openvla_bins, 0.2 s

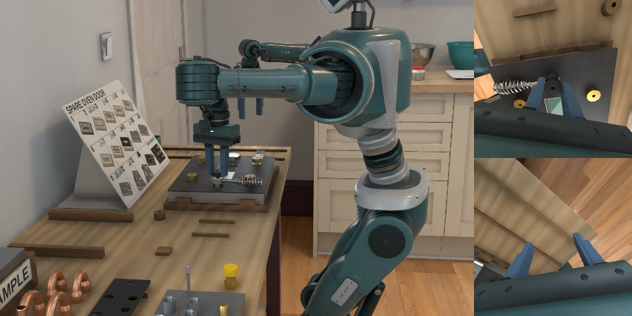R 45 -146 2036, 2 96 28, 72 -21 66, 70. L -49 32 1567, 2 97 25, -87 -11 49, 29. Base. Camera 558, -2 -96 -28

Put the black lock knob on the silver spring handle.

128 128 128 128 128 128 161 128 128 125 128 129 128 43 128 128 128
